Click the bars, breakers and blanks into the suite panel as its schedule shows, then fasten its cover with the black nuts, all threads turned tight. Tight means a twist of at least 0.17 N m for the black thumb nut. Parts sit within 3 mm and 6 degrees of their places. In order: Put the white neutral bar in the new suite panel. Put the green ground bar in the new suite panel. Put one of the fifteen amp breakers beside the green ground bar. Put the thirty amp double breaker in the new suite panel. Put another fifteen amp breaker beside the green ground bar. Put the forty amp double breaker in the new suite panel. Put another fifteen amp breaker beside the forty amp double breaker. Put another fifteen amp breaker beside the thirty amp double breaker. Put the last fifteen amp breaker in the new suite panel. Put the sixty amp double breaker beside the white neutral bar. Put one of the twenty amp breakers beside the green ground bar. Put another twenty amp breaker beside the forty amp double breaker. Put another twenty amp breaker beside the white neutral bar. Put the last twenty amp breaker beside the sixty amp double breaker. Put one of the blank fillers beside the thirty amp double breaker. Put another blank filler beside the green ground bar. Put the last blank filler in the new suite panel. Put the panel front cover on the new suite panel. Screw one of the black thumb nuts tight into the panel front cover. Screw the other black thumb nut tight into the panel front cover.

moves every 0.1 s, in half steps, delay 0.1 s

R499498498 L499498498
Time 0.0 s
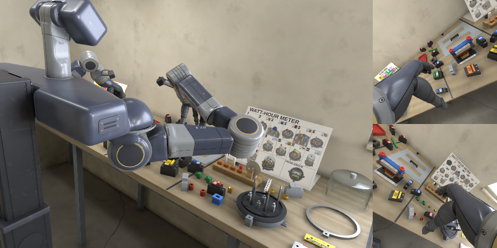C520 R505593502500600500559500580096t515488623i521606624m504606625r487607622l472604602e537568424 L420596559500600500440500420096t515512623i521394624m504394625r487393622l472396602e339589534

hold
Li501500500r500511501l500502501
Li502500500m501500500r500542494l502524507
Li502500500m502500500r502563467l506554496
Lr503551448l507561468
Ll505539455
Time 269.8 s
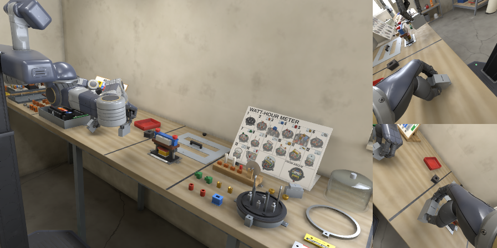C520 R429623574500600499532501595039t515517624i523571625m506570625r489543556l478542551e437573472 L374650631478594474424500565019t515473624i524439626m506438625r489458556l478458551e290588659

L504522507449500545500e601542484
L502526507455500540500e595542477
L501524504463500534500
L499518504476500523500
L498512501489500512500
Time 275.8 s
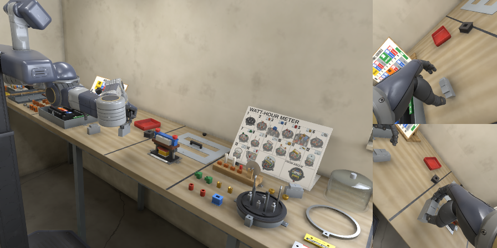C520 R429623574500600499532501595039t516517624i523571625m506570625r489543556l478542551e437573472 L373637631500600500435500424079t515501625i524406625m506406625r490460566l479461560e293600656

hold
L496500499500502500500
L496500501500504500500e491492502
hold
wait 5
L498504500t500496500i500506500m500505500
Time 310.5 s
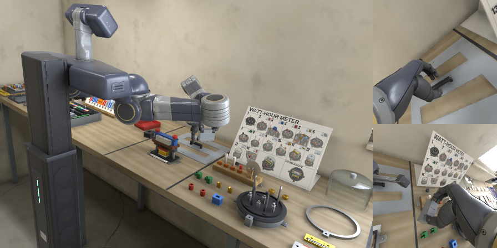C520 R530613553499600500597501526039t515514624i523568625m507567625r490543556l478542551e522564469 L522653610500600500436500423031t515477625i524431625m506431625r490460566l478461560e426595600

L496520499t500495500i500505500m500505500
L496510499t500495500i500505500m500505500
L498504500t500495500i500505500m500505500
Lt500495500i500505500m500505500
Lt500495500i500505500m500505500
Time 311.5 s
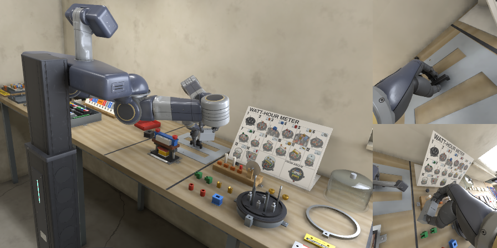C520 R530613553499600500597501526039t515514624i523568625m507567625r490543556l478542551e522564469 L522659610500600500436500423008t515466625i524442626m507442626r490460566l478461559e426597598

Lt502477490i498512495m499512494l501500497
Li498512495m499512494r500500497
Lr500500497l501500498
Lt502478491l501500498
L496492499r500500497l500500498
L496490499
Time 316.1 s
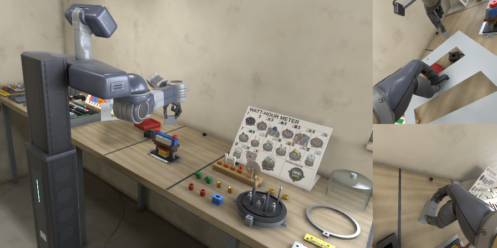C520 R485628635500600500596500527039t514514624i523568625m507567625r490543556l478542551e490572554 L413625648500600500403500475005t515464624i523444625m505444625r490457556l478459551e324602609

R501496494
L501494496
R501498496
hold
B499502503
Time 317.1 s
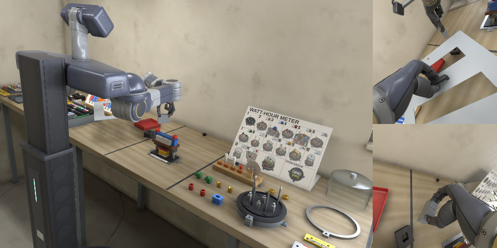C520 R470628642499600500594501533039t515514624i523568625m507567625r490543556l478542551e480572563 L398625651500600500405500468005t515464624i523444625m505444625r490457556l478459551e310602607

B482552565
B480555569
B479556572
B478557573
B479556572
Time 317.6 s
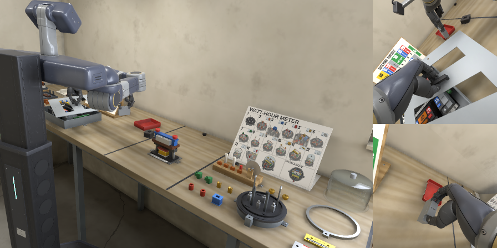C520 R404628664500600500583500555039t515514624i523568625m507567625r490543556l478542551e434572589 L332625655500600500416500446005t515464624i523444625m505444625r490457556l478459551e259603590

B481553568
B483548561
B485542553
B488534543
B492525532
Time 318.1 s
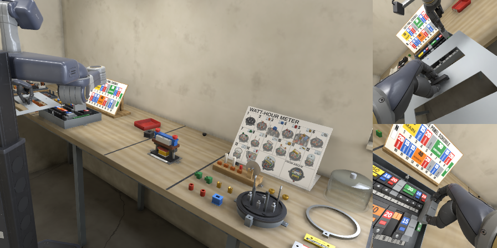C520 R337628669501600500567500574039t515514624i523568625m507567625r490543556l478542551e385572603 L269625642501600500432501427005t515464624i523444625m505444625r490457556l478459551e214602562

B495515519
L508494500500500502500 B498506507
Lt501478491i498513495m500511495
hold
hold
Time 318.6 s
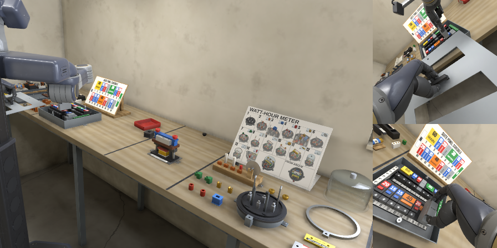C520 R320628667500600500562500578039t515514624i523568625m507567625r490543556l478542551e372572605 L254625636500600500437500423005t515464624i523444625m506444625r490457555l478459551e204602553

hold
L495494495
hold
R505498497
hold
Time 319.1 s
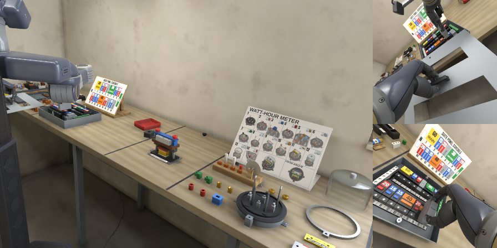C520 R319628667500600500562500578039t515514624i523568625m507567625r490543556l478542551e371572605 L253625636500600500437500423005t514464624i524445625m506443626r490457555l478459551e204602553

hold
hold
hold
hold
Lt503477491
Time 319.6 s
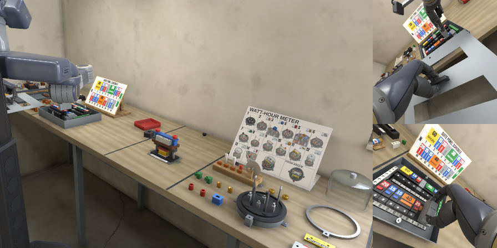C520 R320628667500600500562500578039t515514624i523568625m507567625r490543556l478542551e371572605 L253625636500600500437500423005t514464624i524445625m506443626r490457555l478459551e204602553

hold
Rt503522496i499490497
hold
R503500503
R506504510502498500500
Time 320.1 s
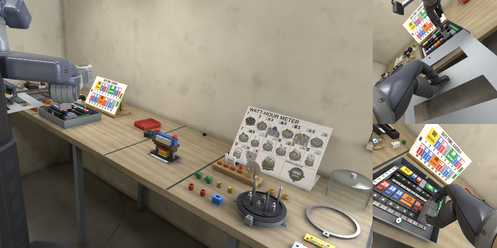C520 R320628667500600500562500578039t516514624i523568625m507567625r490543556l478542551e371572605 L254625636500600500437500423005t514464624i524445625m506443626r490457555l478459551e204602553

R506512510
R505518505
R502526500
R502532499
R503536497t500522496 Lt504477491
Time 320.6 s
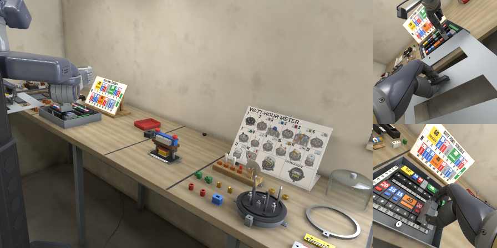C520 R320633670500600501562500579039t516514624i524568625m507567625r490543556l478542551e370575605 L254625636500600500437500423005t514465624i524445625m506443626r490457555l478459551e204602553

R503538497
R503538497
R502534499
R503528497e490510499
R501522496
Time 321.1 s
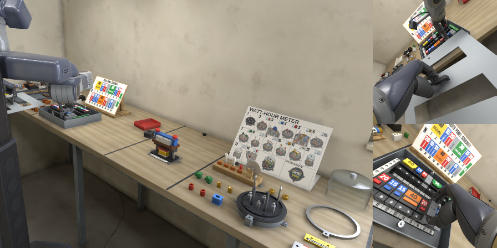C520 R320643670500600500562500579039t515514624i524568625m507567625r490543556l478542551e370581605 L254625636500600500437500423005t515465624i524444625m506444625r490457555l478459551e204602553

R501516496
R503518497500500502500
R503524497
R503528497
R503530497
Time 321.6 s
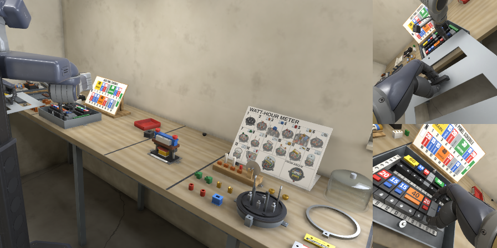C520 R320647670499600501562500579039t515513624i523567625m507567625r490543556l478542551e369582605 L254625636500600500437500423005t515465624i524445625m506444625r490457555l478459551e204602553

R501536494
R501538494
hold
hold
hold
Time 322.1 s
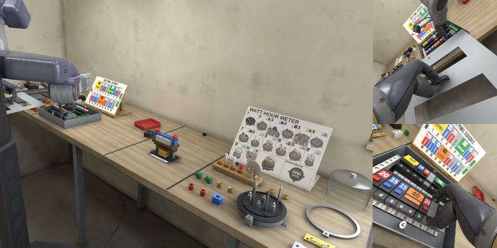C520 R320647670498600501562500579039t515512624i523566624m506566624r490543556l478542551e369583605 L254625635500600500437500423005t515465624i524445625m506444625r490457555l478459551e204602553

R501522494
R501508494
R501498494
R501490494
R501490494
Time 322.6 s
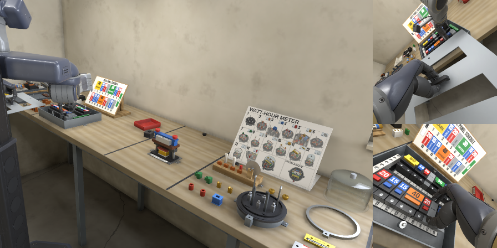C520 R320647670499600500562500579039t515513624i523567625m507566625r490543556l478542551e369583605 L253625636500600500437500423005t515465624i524445625m506444625r490457555l478459551e204602553

hold
R503490495
hold
hold
R503496497
hold
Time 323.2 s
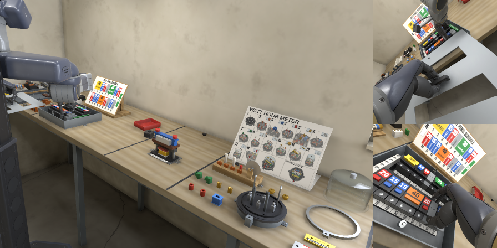C520 R320647670500600500562500579039t515514624i524567625m507567625r490543556l478542551e370582605 L253625636500600500437500423005t515465624i524444625m506444625r490457555l478459551e204602553

hold
hold
R503498497
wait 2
Ri499490498m499488496
Rt501521497m499489496
R503496497t500510499i499495499m500495498
R503494497t500499500i500500499m501500500
R501494496t500499500i500502500m500502500
R501494496t500498500i500503500m500503500
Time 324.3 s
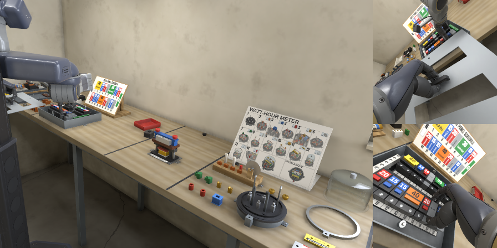C520 R320647670499600500562500579042t515512624i524568625m507568626r490543556l478542551e370582605 L253625636500600500437500423005t515465624i524445625m506444625r490457555l478459551e204602553

Rt500497500i500504500m500504500
Rt500493500i500512500m500513500r500498502l500499502
Rt500495500i500512500m500513500r500499504l500499503
Rt500501500r500498507l501498506
Rt500504500i500504500l501499504 Lt504477491m499512494
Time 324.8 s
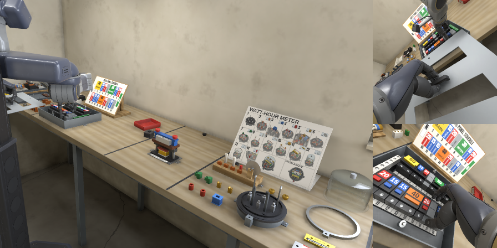C520 R320646670499600500562500579061t515506624i524581625m507582626r490542559l478541553e370582605 L253625636500600500437500423005t515465624i524445625m506444625r490457555l478459551e204602553

Rr500500504l500500502
Rr500500502l500500502
Rr500500502
R503484497 L506494500
R503462497r500500502l501500501 L513494505
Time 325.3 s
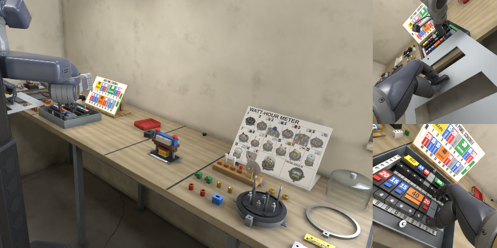C520 R320646670499600500562500579059t515510624i524583625m507583626r490541564l478540558e370582605 L254625636500600500437500423005t516465624i524444625m505444625r490457555l478459551e204602553

R512436495500492500500r500499501 L534494521
R523414491500480500500e550452505 L558494540
R545406485500458500500l500499501 L577492555
R568416476500436500500 L587492563
R584442472500420500500 L592494567e541478589
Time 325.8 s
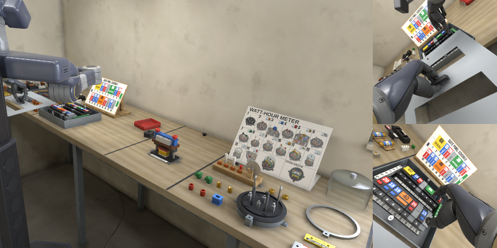C520 R327626668500600501542499591059t515510624i524583625m507583626r490540566l478539559e382573605 L267625646500600499436500423005t516465624i524445625m505445625r490457555l478459551e207600565

R588468469498412500500 L592496567e550478587
R586488468498412500500 L587502565e558482581
R580496469500416500500 L585508563e564488574
R571498473500426502500 L585514563e571490570
R559498478500440502500 L587518565e578490565
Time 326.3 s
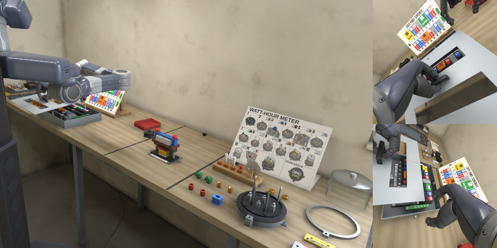C520 R349620660500600500465500594059t515510624i524583625m507583626r490540566l478539559e421572591 L291628665500600499436499423005t516465624i524445625m505445625r490457555l478459551e222595588

R543498486502456500500 L585520565e586490561
R525500492500474498500 L583520564e590490554
R510500494500488500500 L574518558e586490543
R501498494500496500500 L559514546e577492532
L540510529e555496518
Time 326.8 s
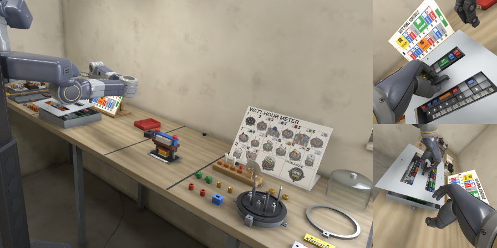C520 R358620658499600500440499580059t515510624i524583625m507583626r490540566l478539559e430578583 L314634683500600499436499423005t516465624i524444625m505445625r490457555l478459551e245593603

R499498496 L521504514t502476491m500511494e532496510
L505500505
hold
hold
L499494498
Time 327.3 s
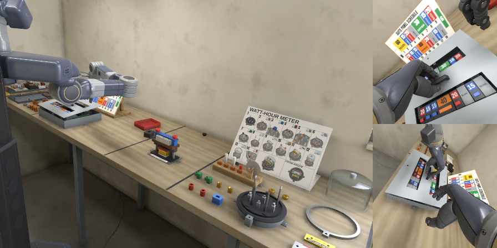C520 R358620658500600500440500580059t515510624i524583625m507583626r490540566l478539559e430578583 L318637686500600500437500423005t515465624i524445625m506444625r490457555l478459551e252592606

hold
hold
hold
hold
hold
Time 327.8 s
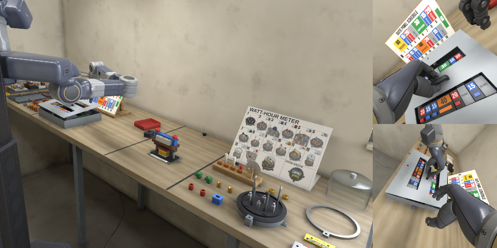C520 R358620658500600500440500580059t515510624i524583625m507583626r490540566l478539559e430578583 L318637686500600500437500423005t515465624i524445625m506444625r490457555l478459551e252592606

R495498497 L497492495
L495492495
hold
L499494498
hold
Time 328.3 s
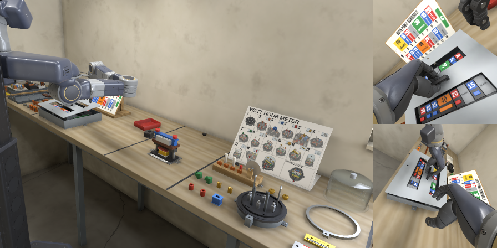C520 R357620658500600500440500580059t515510624i524583625m507583626r490540566l478539559e430578583 L317637686500600500437500423005t515465624i524445625m506444625r490457555l478459551e252592606

hold
hold
hold
hold
hold
hold
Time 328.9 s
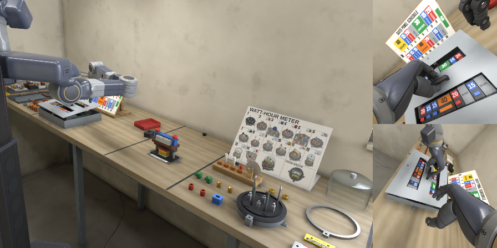C520 R357620658500600500440500580059t515510624i524583625m507583626r490540566l478539559e430578583 L317637686500600500437500423005t515465624i524445625m506444625r490457555l478459551e252592606

L501494496500500502500
L500496498497498503500
L500496498495498503500
L500498498495500505500
L502500499495500505500
L502504499495498505500
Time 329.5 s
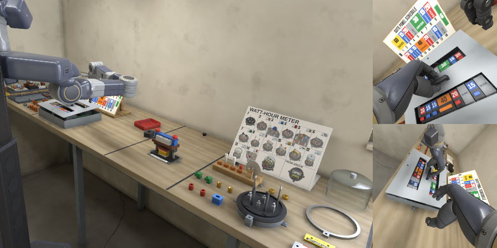C520 R357620658500600500440500580059t515510624i524583625m507583626r490540566l478539559e430578583 L318637687497600496437495422005t515465624i524445625m506444625r490457555l478459551e255591607

L500504498
L500502498497500503500
L499500498
hold
hold
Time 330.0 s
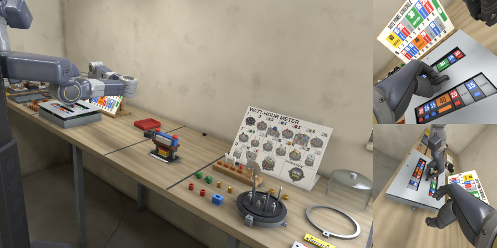C520 R357620658500600500440500580059t515510624i524583625m507583626r490540566l478539559e430578583 L318640687494600493438490422005t515465624i524444625m506444625r490457555l478459551e259590608

hold
hold
L499496496
L499498496
L499498496
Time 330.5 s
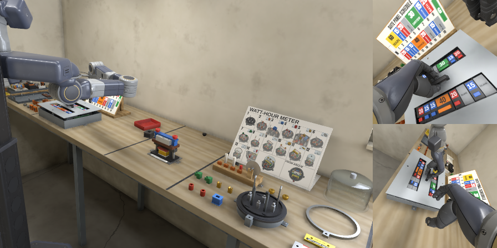C520 R357620658500600500440500580059t515510624i524583625m507583626r490540566l478539559e430578583 L318640687494600493438490422005t515465624i524444625m506444625r490457555l478459551e258590608

hold
L499496496
L499498496
L499500498
L499498498
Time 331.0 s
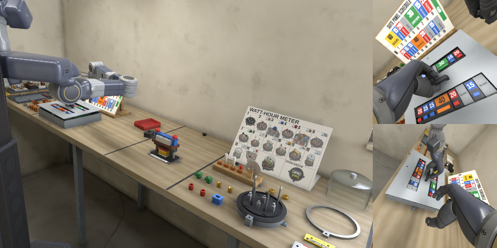C520 R357620658500600500440500580059t515510624i524583625m507583626r490540566l478539559e430578583 L318641687494600493438490422005t515465624i524444625m506444625r490457555l478459551e258591607

L501498496
L499498496
L499498496
L499498498
L499500496
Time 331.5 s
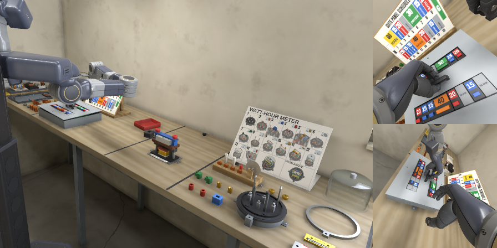C520 R357620658500600500440500580059t515510624i524583625m507583626r490540566l478539559e430578583 L318642687494600493438490422005t515465624i524444625m506444625r490457555l478459551e259592607

L499502496
L499502498
L499502498
L499502496
L499502496
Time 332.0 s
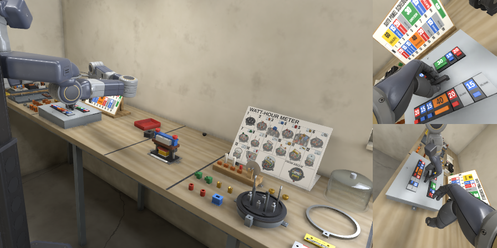C520 R357620658500600500440500580059t515510624i524583625m507583626r490540566l478539559e430578583 L318644687494600493438490422005t515465624i524444625m506444625r490457555l478459551e259593607

L499500496
L501498496
L501498496
L499498498
L499500498
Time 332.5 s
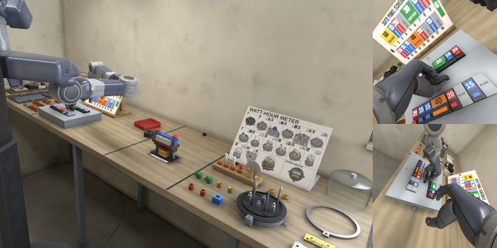C520 R357620658500600500440500580059t515510624i524583625m507583626r490540566l478539559e430578583 L318646687494600493438490422005t515465624i524445625m506444625r490457555l478459551e259593607

hold
hold
R499498498500494498500 L499502496t501487496i498506498m500505497
R500498498500484498500 Lt500499500i500500501m500501500
R503498497503462497500 L499500498t500501500i500498500m500498500
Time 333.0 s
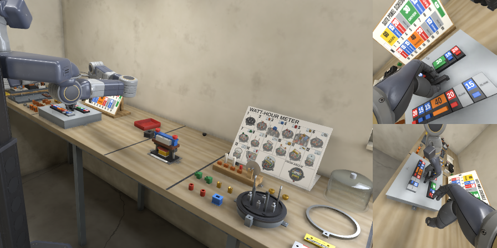C520 R357620658500600501438500579059t515510624i524583625m507583626r490540566l478539559e430578583 L318646687494600493438491422005t515465624i523445625m506444625r490457555l478459551e259593607

R507500496508438494500 L499498498t500503500i501497500m500497500
R507500496510424492500e484520513 L499480496t500503499i500496499m500496499
R507502496512416493500 L497454497500498500500t500507500i500491500m500490500r500501502l500501501
R509514496514416495500 L487428495500488500500t500514500i500483500m500483500r500502506l501503503
R510534494513420499500 L472420489500472498500t500520500i500478500m500478500r500501504l501502505e467460502
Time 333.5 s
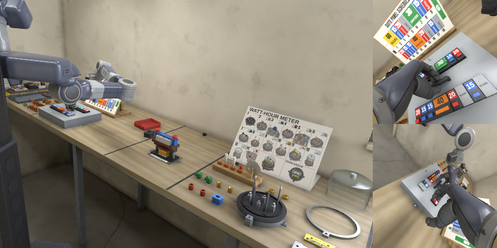C520 R359620658503600509405500533059t515510624i524583625m507583626r490540566l478539559e427583585 L318641687494600493438491422016t515470624i524439625m506439625r490458556l478459551e259591607

R507556496512432501500 L453438484501448496500i500483500r500501503
R505568495510446501500e471528517 L434466477501428494500r500501505
R503560497506466500500 L424486474501418494500l500500502
R500542498504484499500 L420496473501412494500r500500504
R502522499502494499500 L420500473503410495500l500500502e470496488
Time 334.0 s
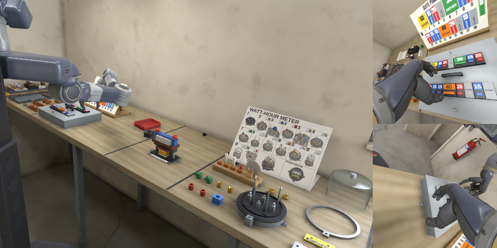C520 R361634657495598518403499477059t515510624i524583625m507583626r490540566l478539559e420592589 L304628683501600493485493401057t515490624i524417625m506417625r490460564l478461556e244585604

L423500472505410497500e478494490
R500500498 L423498472505410497500r500500501l501500502e491500496
L423500472505410497500e500502500
R499498498 L424500474504412499500e509502504
L428502475504416501500e511502505
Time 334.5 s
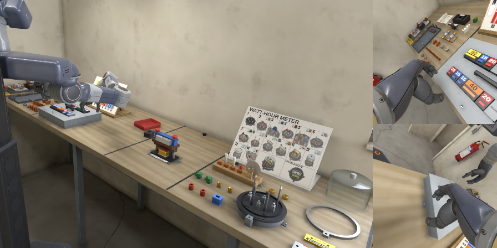C520 R361638657495598518403500474059t515510624i524583625m507583626r490540566l478539559e419593589 L283628676508600503564497423058t515490624i524417625m506417625r490460566l479461559e237585601

L442504477504430501500
L455506482503446503500
L474518489501466502500
L487528493500482500500
L495522495
